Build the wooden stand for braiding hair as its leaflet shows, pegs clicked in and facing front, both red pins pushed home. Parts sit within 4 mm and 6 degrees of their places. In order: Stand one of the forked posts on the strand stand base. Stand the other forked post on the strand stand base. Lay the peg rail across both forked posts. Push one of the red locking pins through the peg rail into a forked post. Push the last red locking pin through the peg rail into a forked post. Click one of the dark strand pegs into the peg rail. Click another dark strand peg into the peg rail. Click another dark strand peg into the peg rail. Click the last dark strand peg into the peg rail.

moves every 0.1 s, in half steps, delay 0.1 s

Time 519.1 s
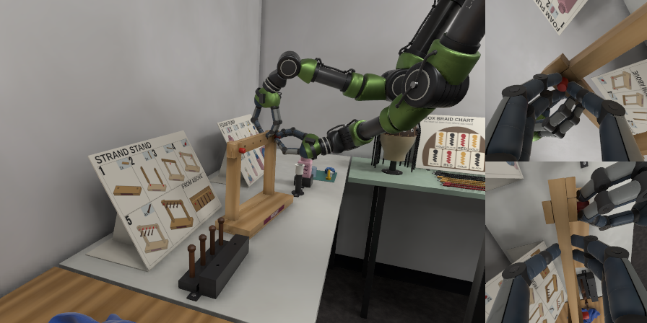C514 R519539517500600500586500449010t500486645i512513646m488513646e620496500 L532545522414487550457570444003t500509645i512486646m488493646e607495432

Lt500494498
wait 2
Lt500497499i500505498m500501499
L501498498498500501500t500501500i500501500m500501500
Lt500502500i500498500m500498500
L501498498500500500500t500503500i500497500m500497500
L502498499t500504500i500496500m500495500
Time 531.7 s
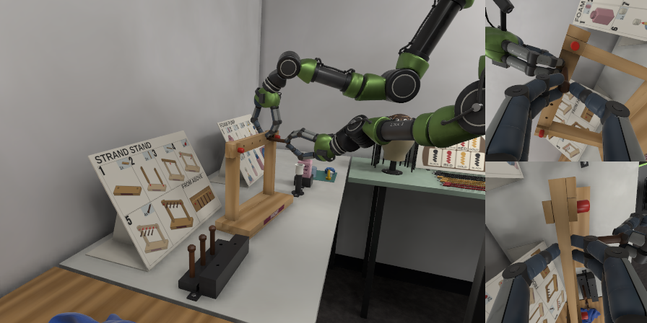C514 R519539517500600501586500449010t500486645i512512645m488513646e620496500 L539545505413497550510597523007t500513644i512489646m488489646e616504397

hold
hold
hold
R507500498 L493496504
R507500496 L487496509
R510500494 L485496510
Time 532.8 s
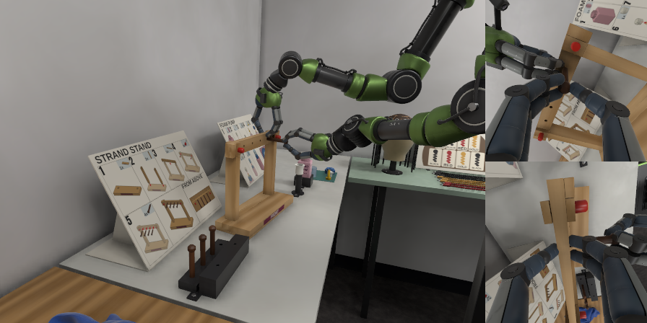C514 R520538516499600500586501449010t500483645i512510645m488510645e621497500 L537545507413498550511597523006t500513644i512490645m488489645e616504398

R507502498i500488494m500487494 L495496505
R502502501 L499496502
R499502502 L504494499
R498502501 L507496498
Rt500526488i500486493m500486493
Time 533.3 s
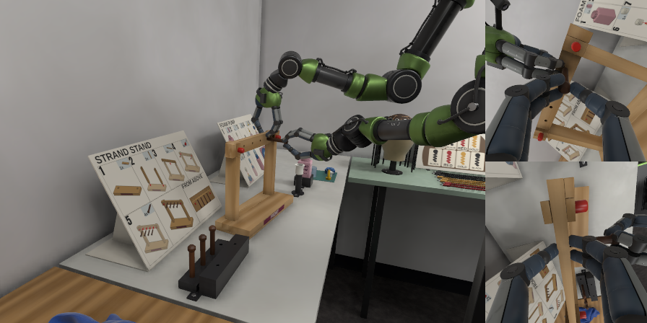C514 R520538517500600500586500449010t500484645i512511645m488511645e620497500 L537545507413497550510597524006t500513644i512490645m488489645e616504398

hold
hold
Rt500522489i500483492m500483492
hold
hold
R502498499
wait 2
Lt500487495i500509496
Rt500514494i500490496m500489496 Lt500492497i500506498m500507497
R500500500t500502499i500498499m500498499 Lt500499500i500501500m500501500
Rt500499500i500501500m500501500 L502498499498500501500t500501500i500499500m500499500
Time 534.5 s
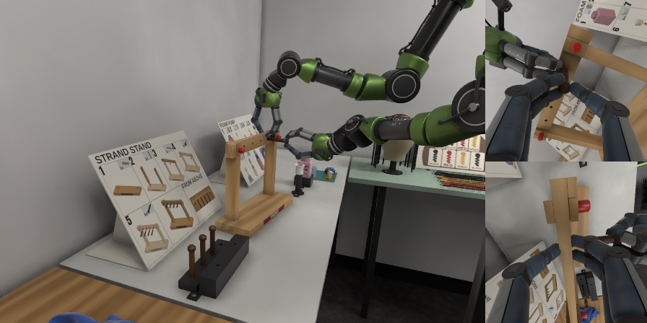C514 R520538517500600500586500449011t500485645i512513645m488513645e620497500 L538545507413497550510597524007t500513644i512489646m488489645e616504398

Rt500498500i500502500m500502500 L502498499500500500500t500503500i500498500m500498500
R502500499t500497500i500503500m500503500 Lt500504500i500497500m500497500
R502498499t500494500i500506500m500506500 L505500497t500506500i500493500m500493500
R502492499t500484500i500516501m500515501 L508500494t500515500i500483500m500482500
R502478499i500515501m500515501 L516500486502498499500t500515501i500482501m500483501
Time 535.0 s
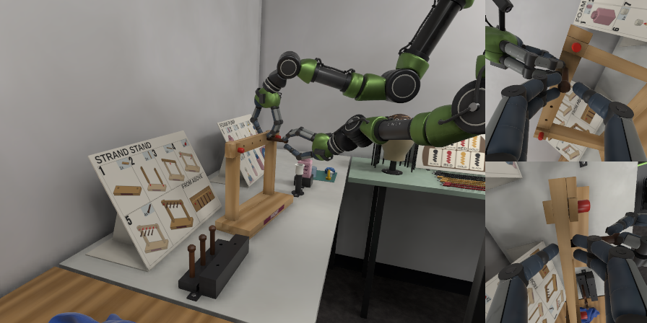C514 R519538517500600500586500449027t500477645i512521646m488521646e620497500 L538545506413497550511597524024t500522645i512481646m488480646e616504398

R498462493 L522500473505494495500t500512501
R491446481t500496500m500506500 L519502455510488488500i500493500
R483440466 L507506438518478480500
R472450451 L488512420527466470500
R468468443i500501500 L468518408534454462500m500499500
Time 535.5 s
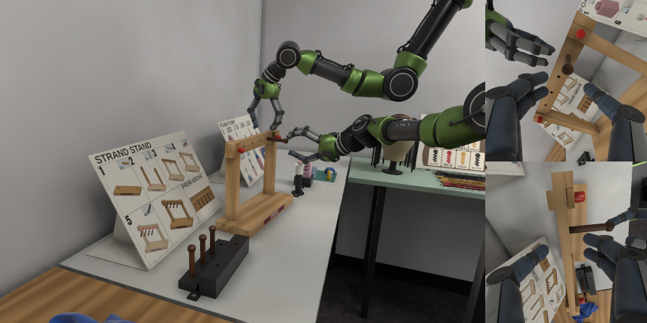C514 R517529512500600500586500449048t500467645i512531646m488532646e616495499 L540546497408502540517592534048t500533646i512467646m488468647e619504391

R473490449 L451522403539448457500
R479502463 L441524402542442456500
L438528405542440456500
L436530409544438456500
L436532411544438456500
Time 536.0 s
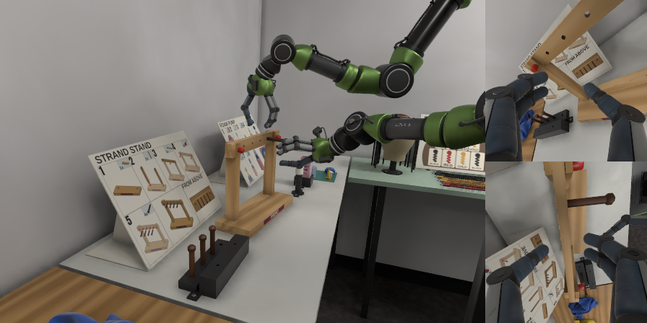C514 R512528505500600500586500449048t500467645i512532646m488532646e612493497 L528552476404526505523571567049t500533646i512467646m488468647e620504389

R502500499 L436532411544438456500
L435530413543436458500
L435530415543436460500
L435530415543436460500
L435532415543436460500
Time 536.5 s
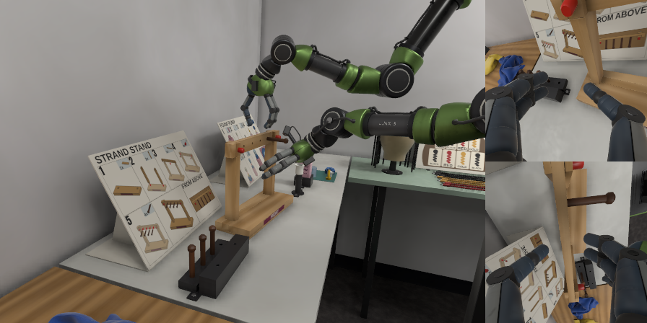C514 R512529505500600500586500449048t500467645i512532646m488532646e612493496 L515559459418554479506543590049t500533646i512467646m488468647e619504392

L436530419544436461500
L435528421544434463500
L432524425544434463500
L431522428544436463500
L427520434544436463500
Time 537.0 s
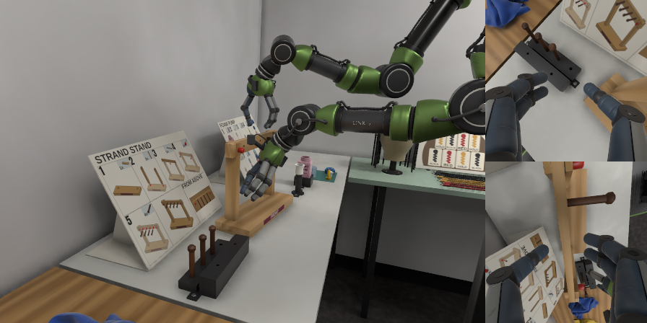C514 R513529505500600500586500449048t500467645i512532646m488532646e612493496 L501567440454584471466514593049t500533646i512467646m488468647e607504399

L426516439546436463500
L425514441546436463500
L430512445544440463500
L437510451541446466500
L449506459535454472500
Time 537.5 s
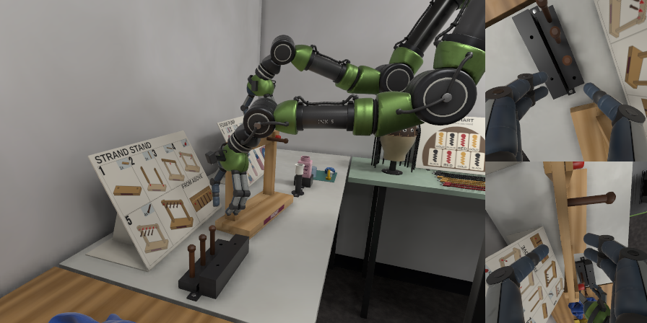C514 R512529505500600500586500449048t500467645i512532646m488532646e612493496 L486571429490599488430501572049t500533646i512467646m488468647e587499401

L463504469524466480500
L479502479516478488500
L491500489508488494500
hold
hold
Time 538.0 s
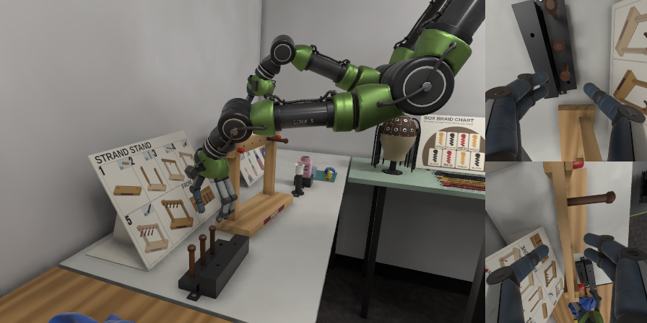C514 R512529505500600500586500449048t500467645i512532646m488532646e612493496 L481572425501600500420501559049t500533646i512467646m488468647e579496400

hold
hold
hold
L501496502
L501496504
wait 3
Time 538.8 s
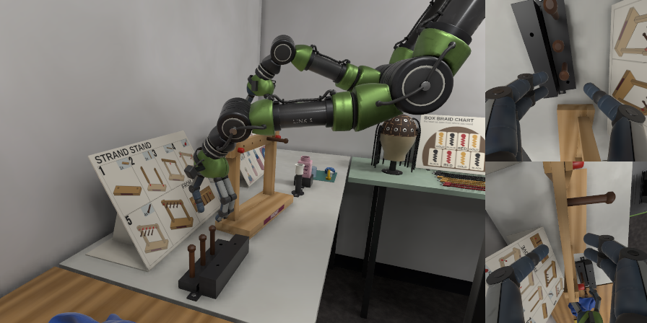C514 R512529505500600500586500449048t500467645i512532646m488532646e612493496 L481572425500600500419500559049t500533646i512467646m488468647e578495400

R504506501t500502500i500498500m500498500 L502506501t500497500i500502500m500503500
R504514501t500505500i500495500m500495500 L502514501t500489500i500511500m500511500
R503528503 L504528501t500488500i500512500m500512500
R501536502t500505500i500496500m500495500 L504536501t500487500i500512500m500512500
R501538502t500505500i500496500m500495500 L504540501t500487500i500512500m500513500
R501536502i500496500m500495500 L504536501t500494500i500511500m500511500
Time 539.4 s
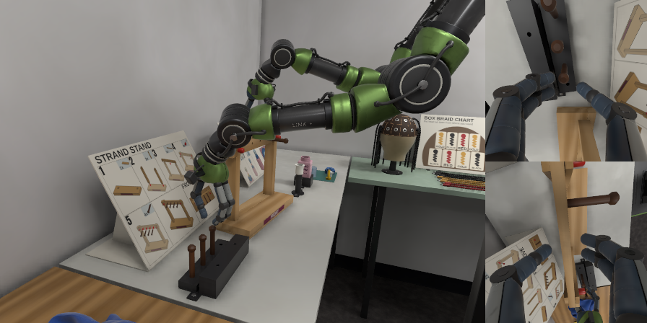C514 R512532505500600500586500449039t500472645i512528646m488528646e613493497 L481576425500600500419501559026t500522646i512478647m488479647e577495401

R502528501t500504500i500496500m500495500 L502526501t500494500i500505500m500506500
R504520501t500504500i500496500m500495500 L502518501t500499500i500502500m500501500
Rt500504500i500496500m500495500 Lt500494498i500503499m500504499
Rt500504500i500496500m500495500 Lt500489495i500507497m500508496
Rt500504500i500496500m500495500 Lt500487494i500510496m500511495
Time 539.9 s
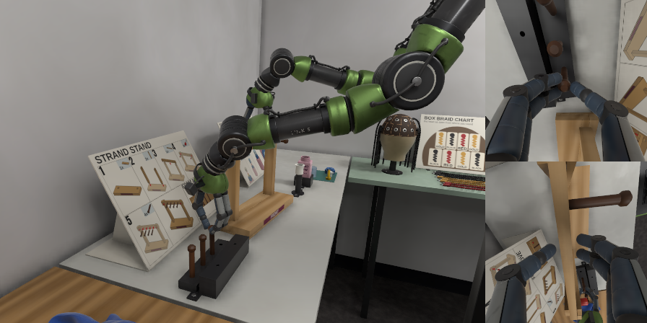C514 R512538505500600500586500449025t500479645i512521646m488520646e614494497 L481581425500600500419500559009t500513646i512486647m488487647e575494401

Rt500504500i500496500m500495500 Lm500510496
Rt500504500i500496500m500495500 Lt500488495i500510496m500511496
Rt500504500i500496500m500495500 Lt500486494i500512495m500512495
Rt500504500i500496500m500498500
Rt500499500i500496500m500500499
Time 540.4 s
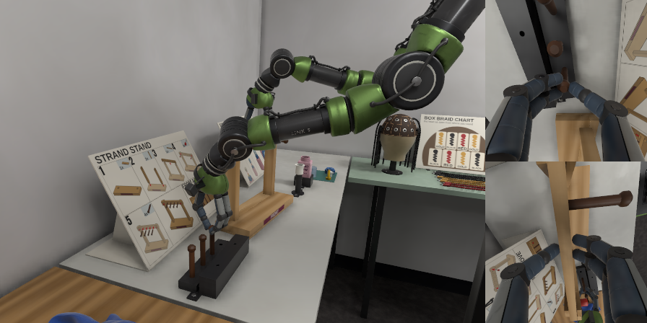C514 R512538505500600500586500449014t500484645i512516646m488514647e614494497 L481582425500600500419501559007t500512645i512487646m488488646e575494401

Ri500496500m500500499
Rt500506498i500497499m500494498
Rt500517493i500491496m500487496
Rt500525488i500485493m500481493
Rt500524487i500482492m500480491
Rt500523488
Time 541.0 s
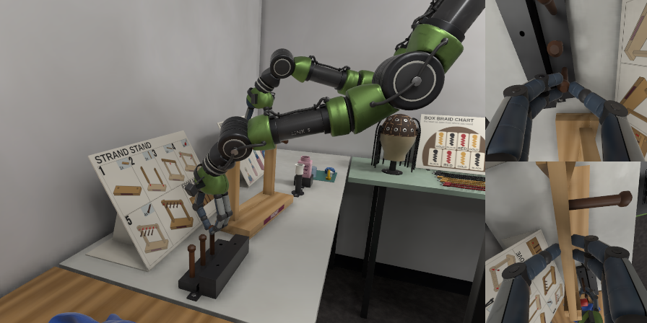C514 R512538505500600500586500449010t500486644i512514646m488514646e614494497 L481582425500600500419501559007t500512645i512487646m488488646e575494401

Rm500479491
R503498503t500522489
hold
hold
R502498501
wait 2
R502500501 L502492501
L502486501
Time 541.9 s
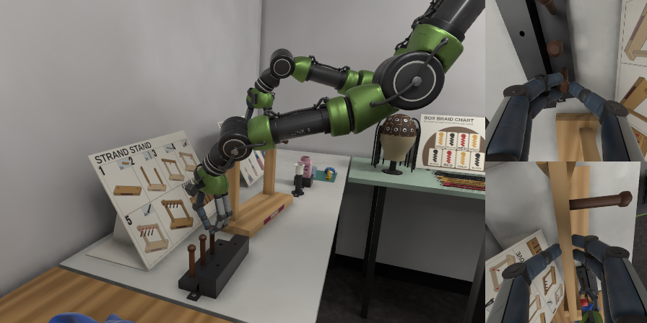C514 R512538505500600500586500449010t500487644i512514646m488513646e614494497 L481581425500600500419501559007t500512645i512487646m488488646e575494401

R504502501 L502474501
L504462501
L504448501499502502500
L505438504497504503500
L512438510490512506500
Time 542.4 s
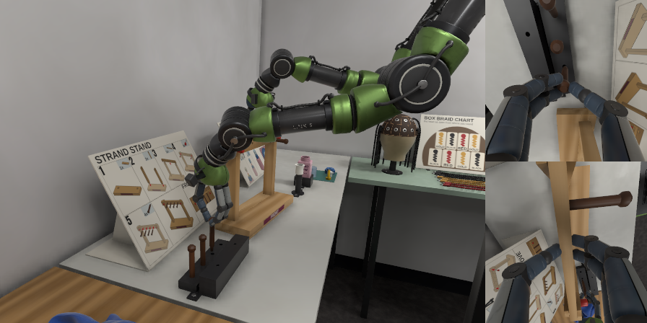C514 R512538505500600500586500449010t500487644i512514646m488513646e614494497 L481575425500600500420500560007t500512645i512487646m488488646e577495401

L520442516481524509500
L531452523470538517500
L542462529461548520500
L551472533454556522500
L556476537450560523500
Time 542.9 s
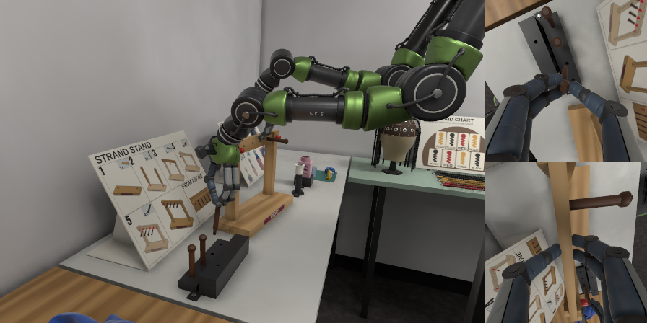C514 R512539505500600500586500449010t500487644i512514646m488513646e614494497 L486565429488598483435505576007t500512645i512487646m488488646e586498402

L560480538447562525500
L562484538447564525500
Rt500521490i500482492m500479490 L563486541446564522500
L563486543446562522500
L562486545446562522500
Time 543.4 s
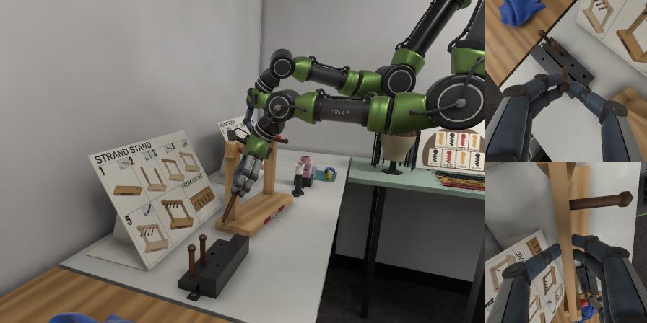C514 R513539506500600500586500449010t500486644i512513646m488513646e614494497 L499561437456580459475533591007t500512645i512487646m488488646e603503402

L562486547446562522500
L561488549444562522500
L561488550444562522500
L561488550444562522500
L560486552446562522500
